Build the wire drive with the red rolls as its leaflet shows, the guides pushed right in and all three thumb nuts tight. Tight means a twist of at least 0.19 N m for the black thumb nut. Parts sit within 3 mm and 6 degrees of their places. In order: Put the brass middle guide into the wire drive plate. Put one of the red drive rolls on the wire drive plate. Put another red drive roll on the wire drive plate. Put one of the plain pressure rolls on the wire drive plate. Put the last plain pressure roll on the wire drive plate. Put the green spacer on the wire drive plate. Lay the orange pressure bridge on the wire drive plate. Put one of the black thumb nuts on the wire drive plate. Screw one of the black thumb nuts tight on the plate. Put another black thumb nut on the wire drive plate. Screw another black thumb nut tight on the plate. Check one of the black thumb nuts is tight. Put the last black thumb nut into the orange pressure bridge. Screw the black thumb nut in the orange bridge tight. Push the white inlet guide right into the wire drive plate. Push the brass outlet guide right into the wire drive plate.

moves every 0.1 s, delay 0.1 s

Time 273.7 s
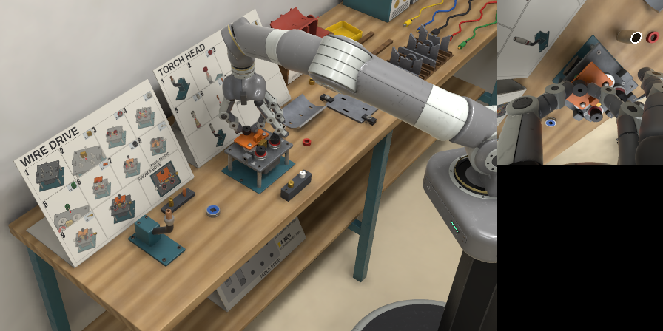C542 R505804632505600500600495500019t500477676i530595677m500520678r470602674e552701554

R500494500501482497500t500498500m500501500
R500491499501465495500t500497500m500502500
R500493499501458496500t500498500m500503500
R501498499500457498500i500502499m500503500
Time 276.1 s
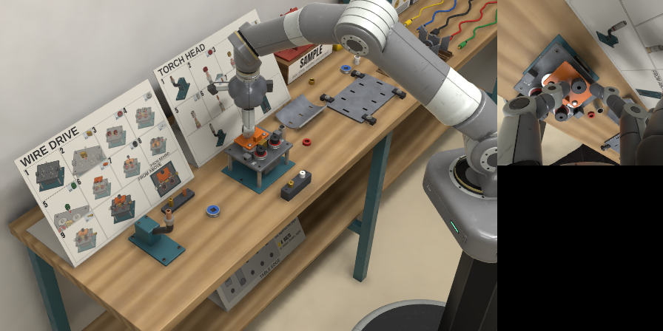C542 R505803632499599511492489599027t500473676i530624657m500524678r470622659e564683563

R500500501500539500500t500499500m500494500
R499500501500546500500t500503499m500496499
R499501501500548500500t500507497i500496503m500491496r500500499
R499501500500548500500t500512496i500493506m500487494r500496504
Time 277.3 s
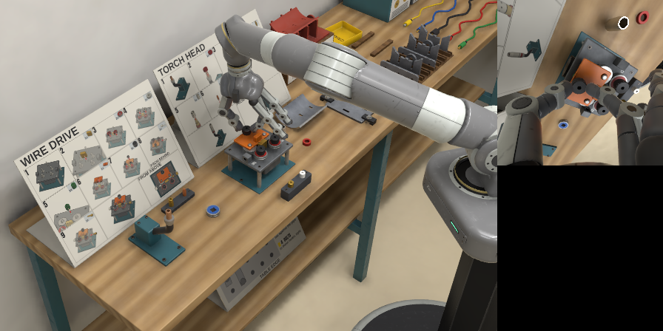C542 R505803631510599497594490468019t500476676i530606671m500519678r470607671e549705554

R501500501500548500500
R501500501500547500500r500498501
R501500501500544500500
R501500501500527500500i500498501r500496502
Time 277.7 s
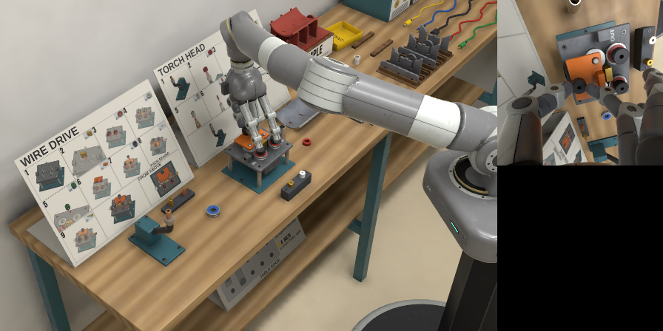C542 R505803632505599491549489413019t500477676i530600674m500519678r470607671e546713553

R501500500500509500500r500497502
Rr500497502
hold
R501500500500496500500t500507498i500499500m500489496r500499500
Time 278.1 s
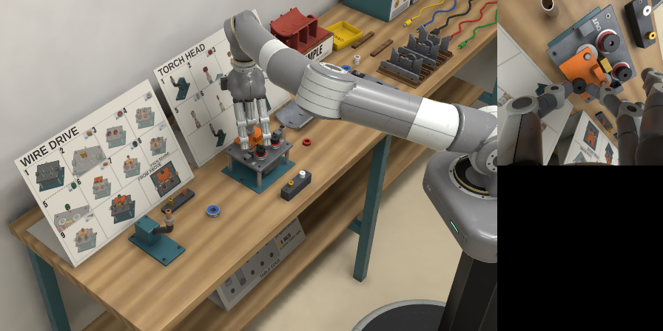C542 R505803632503599490526489404019t500477676i530599675m500519678r470603673e545715552

R501498500500479500500t500502499m500496499r500501499
R500496500500461500500t500499500i500501500m500501500
R500496500501453500500t500498500m500502500
R500498499501452500500t500497500m500504500
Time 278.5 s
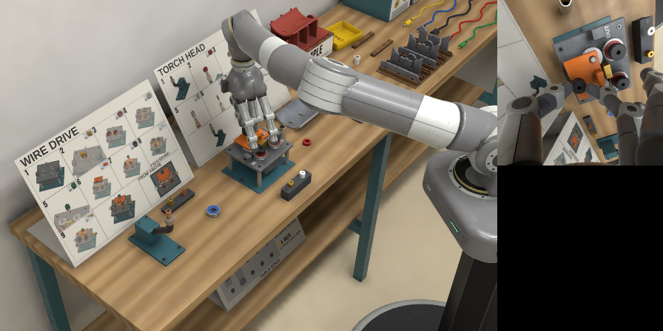C542 R505802632506599491554489417019t500476676i530598675m500519678r470602673e547712553

R499499499500452500500t500496500m500504500
R499500499500452500500
R500500500500453500500t500499500i500508495m500503500r500508495
R500499499500453500500i500516489r500515490
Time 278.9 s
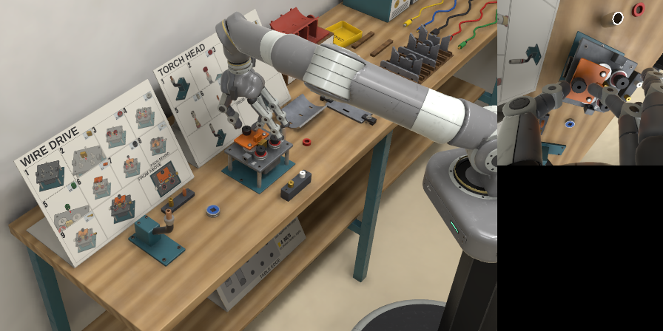C542 R505802632510599498596490476027t500472676i530599675m500523678r470603673e550705554

R500499500500453500500i500517488r500515490
R501500500500453500500i500514490r500513490
R501500499500452500500i500511491r500508493
R500499499500452500500i500508494r500505495
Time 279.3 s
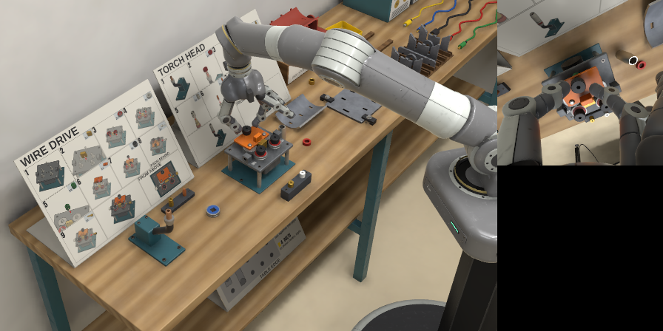C542 R505802632509599505588490547029t500472676i530616664m500525678r470619662e554697555

R500500499500453500500i500505496r500503497
R501501500500453500500r500503497
R501502500500453500500r500506495
R501502500500456501500i500501498
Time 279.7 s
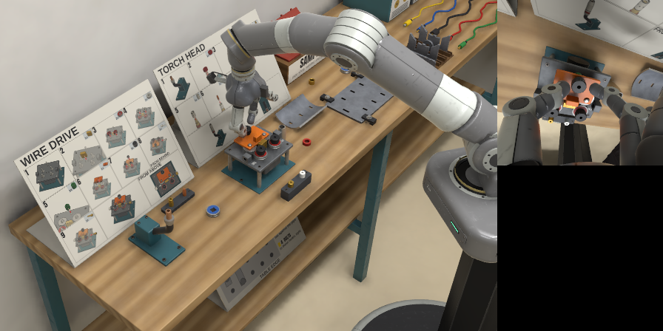C542 R505802632504599510532490594029t500472676i530624658m500525678r470618663e560688559

R500502500500473501500
R500500500500492500500i500504496
R500500499i500503497
Ri500503497
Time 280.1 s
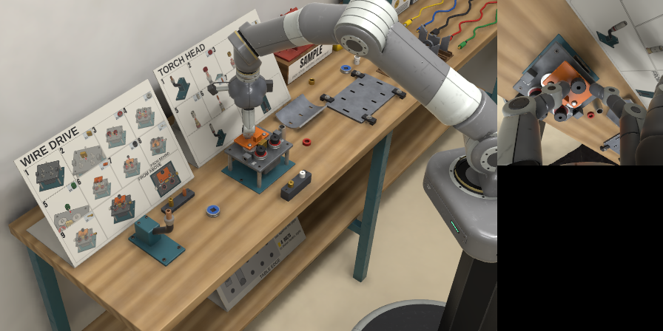C542 R505803632499599510491490599029t500472676i530620661m500525678r470624658e564684563

Rt500504500i500504496m500496500
R500500500500501500500t500505500m500495500
R500500500500505500500t500505500i500505495m500495500
R500500500500524500500t500499500m500495500
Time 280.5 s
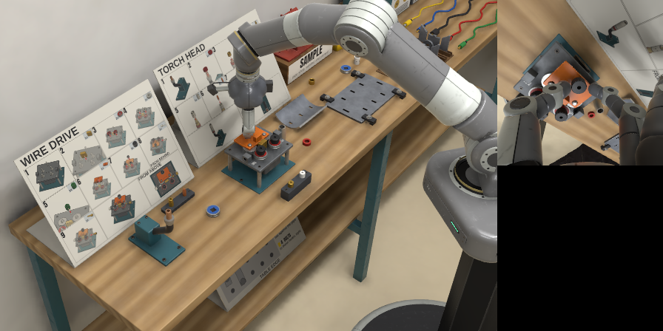C542 R505803632499599510492490599024t500474676i530620661m500522678r470624657e564684563

R500500501500543500500t500499500m500499500
R499501500500550500500t500505498i500504496m500495498r500499500
R499501500500551500500t500510497i500501499m500490496r500496503
R500500501500551500500t500512496i500497503m500486494r500493506
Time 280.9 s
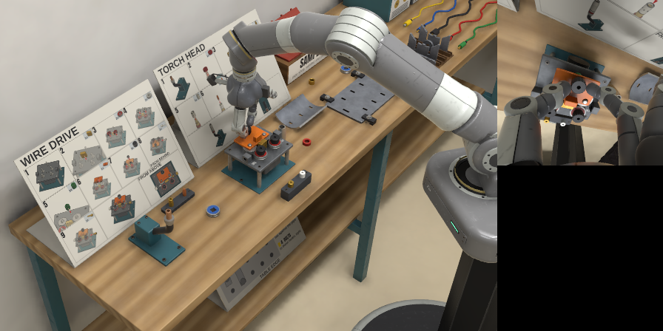C542 R505803632504599509544490589022t500474676i530619662m500520678r470624658e559689558

R500500501500551500500i500494504m500487495r500492506
R500500501500551500500i500494504r500492506
R500500501500551500500i500493505r500492506
R500500501500551500500i500492505r500492505
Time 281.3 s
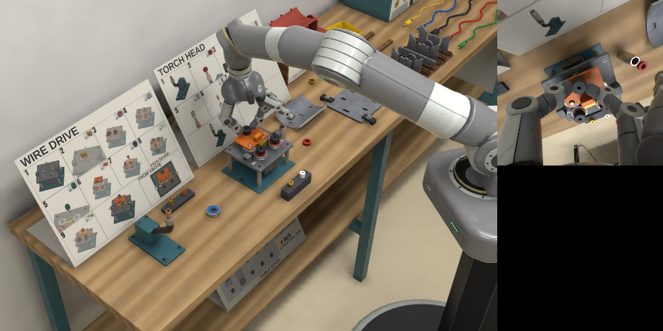C542 R505803631510599503595490530019t500476676i530613667m500518677r470615665e553699555

R500500501500551500500i500492505r500492505
R501500501500551500500r500492505
R501500501500551500500i500494503r500492505
R501500501500551500500r500492505
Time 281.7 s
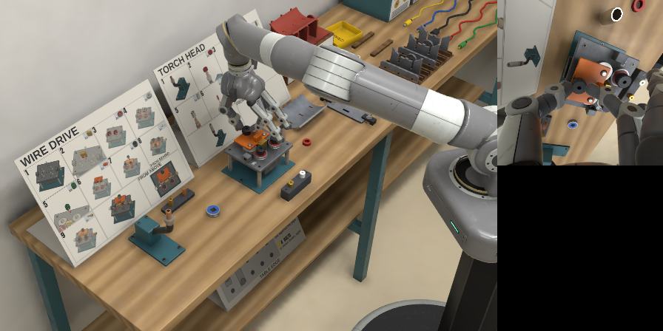C542 R505803631509599496588490454019t500476676i530604672m500518677r470606670e549707554

R501500501500552500500i500495502r500493504e493518495
R501500501500552500500i500495502r500496502
R502500501500547500500
R501500501500529500500i500496502r500499500
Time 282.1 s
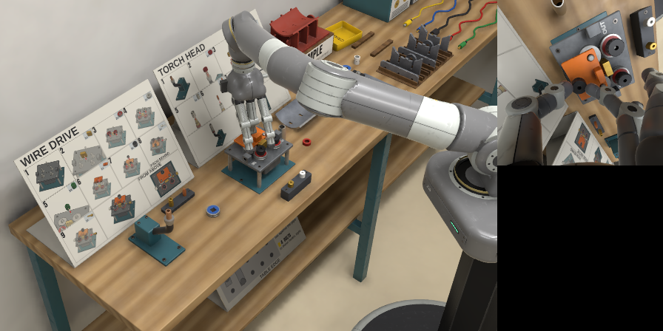C542 R505803632503599490528490405019t500476676i530598675m500518677r470598675e546715551

hold
R501500500500501500500r500498500
hold
R501500500500496500500t500507498m500490497
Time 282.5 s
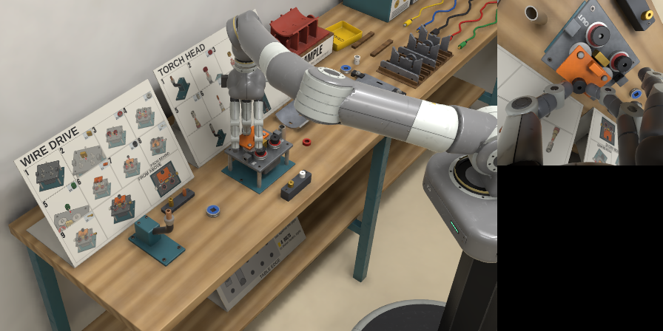C542 R505803632501599490502490401019t500477675i530595676m500519677r470596676e545717550

R501498500500477500500t500502499m500497499r500501500
R501496500500458500500t500499500m500501500r500502500
R500496500500450500500t500498500m500502500
R500497500500448500500t500497500m500503500
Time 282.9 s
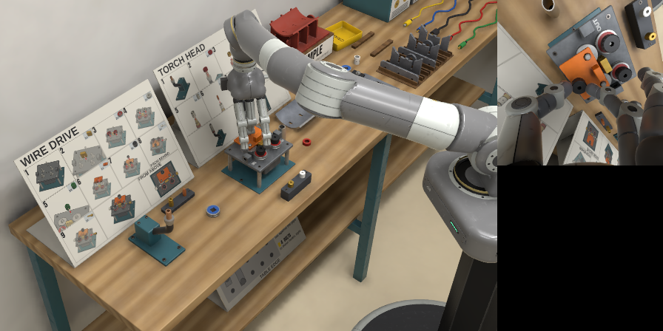C542 R505803632504599490535490407020t500476676i530594677m500519678r470596676e546713552

R499499499500448500500
R499500499500448500500t500499500i500507496m500503500r500506497
R500500500500449500500i500517491m500503500r500515491
R500499500500449500500i500517491r500521487e507485499
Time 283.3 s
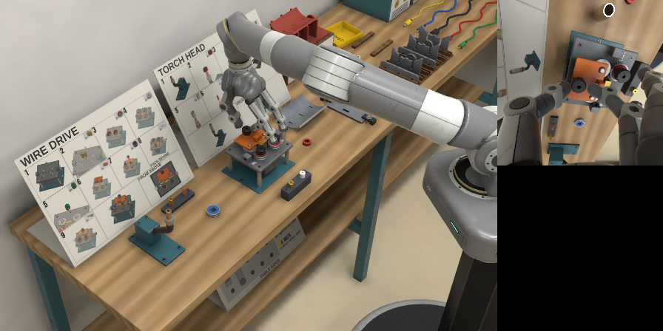C542 R505802632510599496592490461025t500473676i530595676m500522678r470598675e549706554

R500499499500449500500i500516490r500519487
R500500498500448500500i500514490r500513490
R501500499500449500500i500512491r500507494
R500499500500449500500i500508493m500501500r500505496
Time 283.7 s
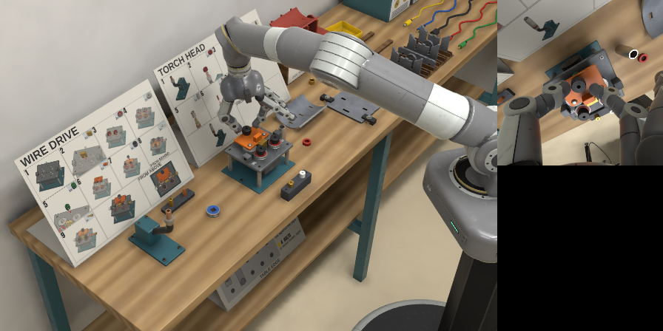C542 R505802632510599504592489539028t500473676i530616664m500524678r470620661e553698555

R500500500500449500500
R501501499500449500500i500503497
R501502499500449501500i500503497
R501503500500452501500i500503497
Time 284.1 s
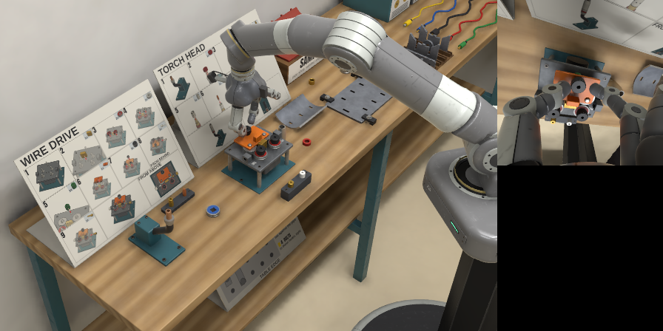C542 R505802632504599510536489593028t500473676i530620661m500525678r470624657e559689558

R500502500500471500500i500503497
R500500500500491500500i500503497
Ri500503497
hold
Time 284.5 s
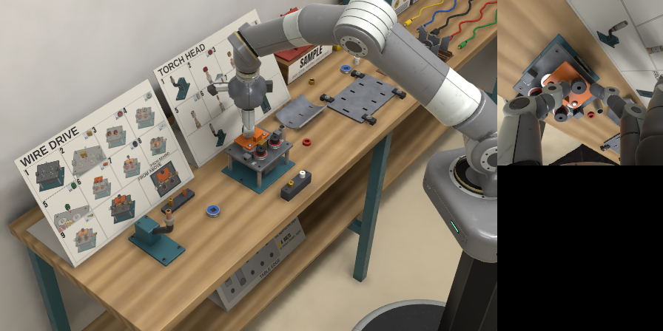C542 R505803632499599510491489599028t500473676i530619662m500525678r470625657e564684562

Rt500504500i500507494m500497500
R500500500500501500500t500505500m500496500
R500500500500505500500t500501500
R500500500500524500500t500499500i500503497m500496500
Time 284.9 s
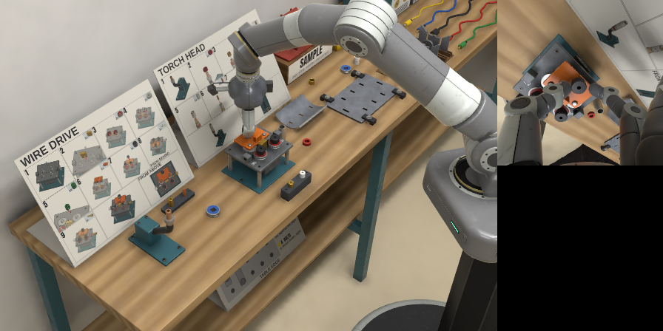C542 R505803632499599510492490599025t500475676i530622660m500523678r470625657e564684562

R499500500500543500500m500496501
R498500500500551500500m500496501
R499501500500552500500m500499500
R500501500500551500500t500505499i500499501m500495498r500499501
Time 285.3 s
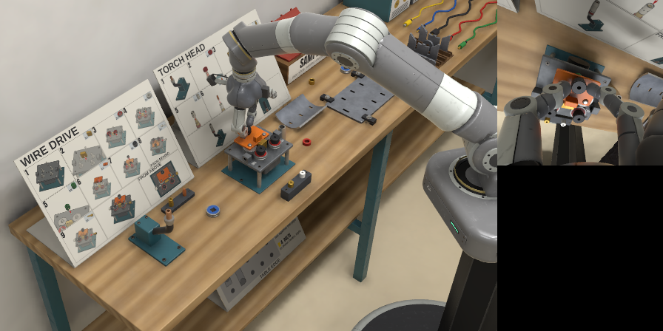C542 R505803632504599509545490589023t500474676i530624657m500520679r470625657e559690557

R500500500500551500500t500508497i500493506m500489495r500495504
R500500500500552500500t500511496m500486494r500493506
R500500501500552500500i500492506r500493506
R500500501500552500500t500510497i500492506m500486495r500492506
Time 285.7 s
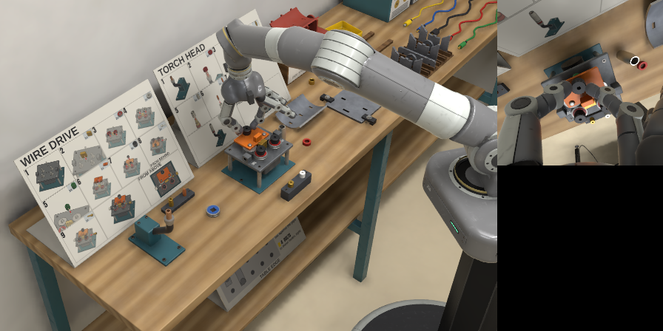C542 R505803632510599503595490529019t500476675i530620661m500518678r470621660e552699554

R500500501500551500500i500492506r500492506
R500500501499551500500i500492505r500492506
R500500501500551500500i500492505r500492505
R501500501500552500500i500492505r500492505
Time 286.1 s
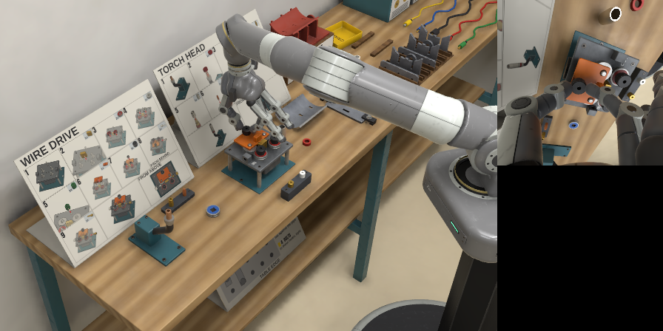C542 R505803632509599495587490452019t500476675i530611668m500518678r470612667e548708554

R501500500500552500500i500492505
R501500500500551500500i500492505r500494503
R501500500500547500500
R501500500500529500500i500496502r500495502
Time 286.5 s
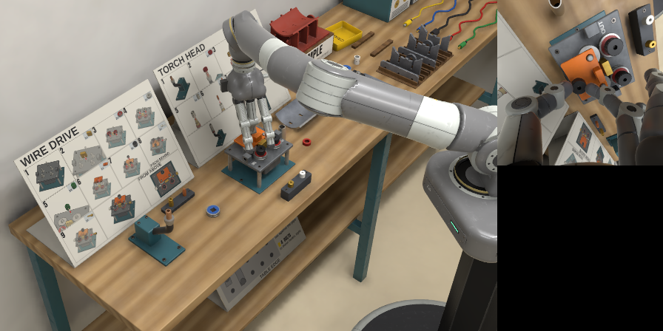C542 R505803632503599490526489404019t500476675i530601674m500518678r470604672e546715552

R500500500500510500500i500499500r500495502
hold
Ri500499500r500496502
R500500500500496500500t500507498i500498501m500489496r500498501
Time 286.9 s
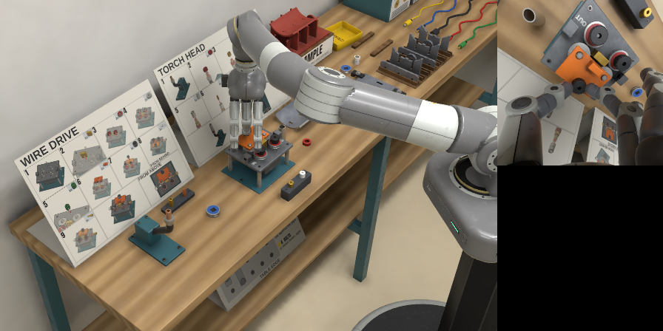C542 R505803632500599489499489401019t500476675i530598675m500518678r470597675e545717550

R500498500500477500500t500502499i500499500m500496499r500501500e502494503
R500496500500457500500t500499500i500501500m500501500r500502499
R500496500500449500500t500498500m500502500
R500497500500448500500t500497500i500501500m500504500
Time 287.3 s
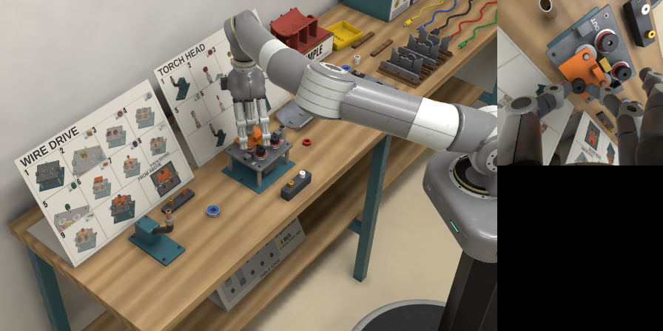C542 R505803632504599490533489406020t500475676i530597676m500519678r470597675e546714552

R499499500500448500500t500497500
R499500499500448500500t500498500i500504498m500504500r500505497
R500500499500448500500t500499500i500515491m500503500r500515491
R501500500500448501500i500516490r500516490
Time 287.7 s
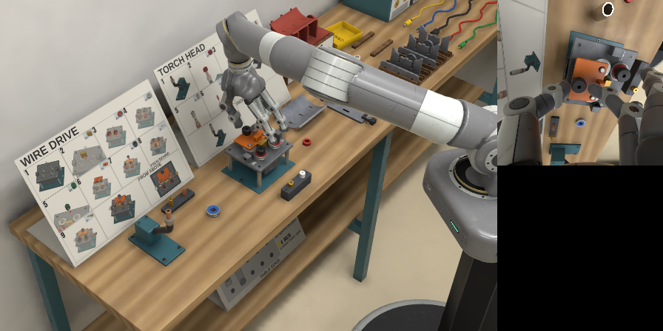C542 R505802632510599496591489459026t500473676i530598675m500523678r470598675e549706554

R501499500500448501500i500515490r500516490
R500499499500449500500i500514490r500511492
R500499499501449500500i500511491r500509493
R500500499501448500500r500507494
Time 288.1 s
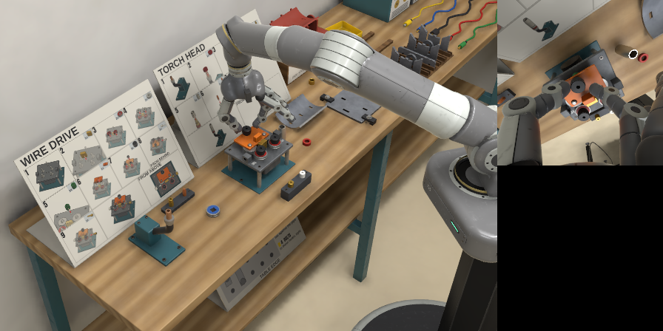C542 R505802632510599504592490538029t500472676i530617663m500525678r470617663e553698555

R501500499500448500500r500505496
R501501500500449500500
R501502500500449500500i500501499r500502499
R500503500500452500500
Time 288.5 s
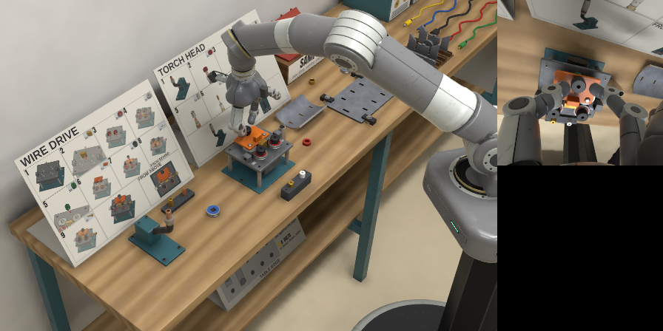C542 R505803632504599510536490593029t500472676i530624657m500525678r470624657e560688558

R500501500500470500500
hold
R500500499
hold
